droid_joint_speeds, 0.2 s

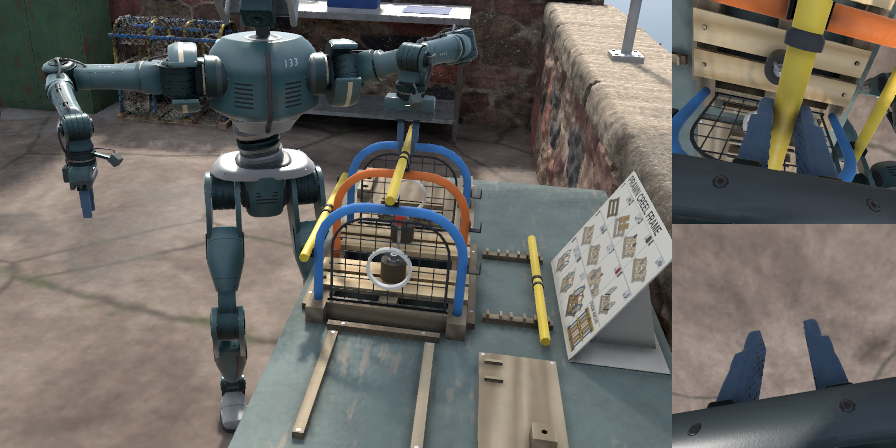R joints 92 108 -103 125 82 -80 -71, 264 -462 121, 2 0 -100, 100 -4 2, 34. L joints 125 59 -112 106 109 -93 21, 426 290 298, 0 0 -100, -38 -92 0, 19. Torso joints 400. Base. Camera 1898 -184 826, -88 18 -43, 20 98 2

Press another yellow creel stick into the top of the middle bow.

[0.00, 0.00, 0.00, 0.00, 0.00, 0.00, 0.00, 0.69, -0.07, 0.03, -0.02, 0.03, -0.07, 0.07, 0.00, 1.00, 0.000, 0.000, 0.000, 0.00]
